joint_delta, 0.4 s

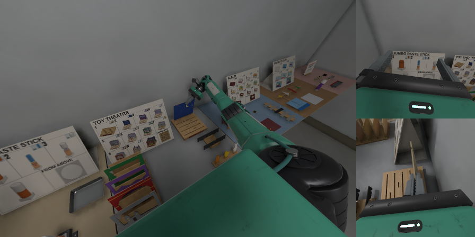R joints 55 37 -22 36 -89 103 -102, 698 -448 176, 1 80 -61, 100 -2 0, 2. L joints 13 36 49 132 -116 91 -9, 467 516 483, 95 -11 -29, -13 -99 -5, 110. Torso joints 738. Base. Head -30 46. Camera 124 -41 730, 60 -35 -72, -50 -86 0

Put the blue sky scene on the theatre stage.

R502497495493495497497498 B500500500
